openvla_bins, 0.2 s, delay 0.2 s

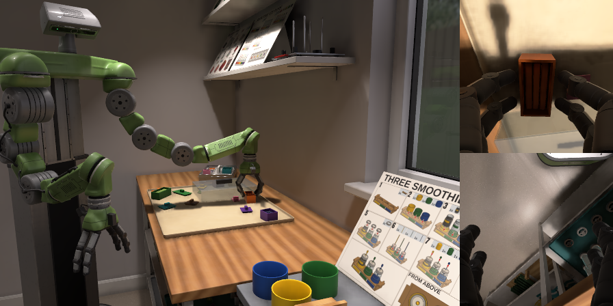R -354 293 992, 1 99 16, 47 -15 87, 126, tips 18 -74 147, 18 74 147, -18 74 147, -18 -74 147. L 90 182 1613, 1 99 16, -99 3 -13, 47, tips 19 32 147, 18 -32 147, -18 -32 146, -18 32 146. Base. Camera 480, -1 -99 -16

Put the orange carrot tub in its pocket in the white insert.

128 128 128 128 128 128 255 128 128 128 128 128 128 128 128 128 128 128 128 128 128 128 128 128 128 84 128 124 128 128 132 128 128 131 128 128 123 128 128 128 128
